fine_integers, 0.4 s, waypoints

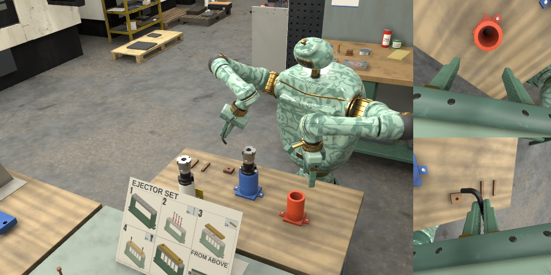R 508 -159 225, 26 -40 -88, 46 -75 48, 7. L 497 247 199, 2 1 -100, -69 -72 -2, 74. Base. Camera 1471 814 1035, -57 -64 -52, -72 69 -6
50797,-15871,22470,25540,7289,1974,684,49710,24732,19872,-29005,11728,-196,7376,0,0,0

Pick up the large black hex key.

51343,-7411,27043,18987,13701,6727,28,49695,24688,19896,-28999,11724,-220,7376,-7,-5,-1
